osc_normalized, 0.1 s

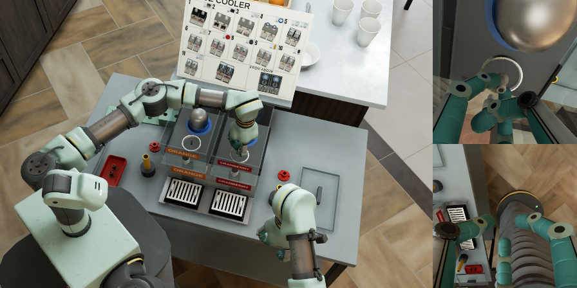R 393 -327 406, 0 0 -100, -100 0 0, 31, tips 0 -23 147, 20 12 147, -21 12 147. L 605 10 250, -1 -3 -100, 99 -13 0, 22, tips 0 -28 102, 12 -7 148, -12 -7 148. Base. Camera -34 -498 1512, 39 38 -84, 74 -67 4

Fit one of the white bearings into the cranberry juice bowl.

[0.000, 0.000, 0.000, 0.000, 0.000, 0.000, 0.56, 0.000, 0.000, 0.000, 0.000, 0.000, 0.000, 0.000, 0.000, 0.000, -0.002, -0.001, -0.020, 0.000, 0.000, 0.000, 0.91, 0.000, 0.000, 0.000, 0.000, 0.000, 0.000, 0.000, 0.000, 0.000, 0.000, 0.000, 0.000]
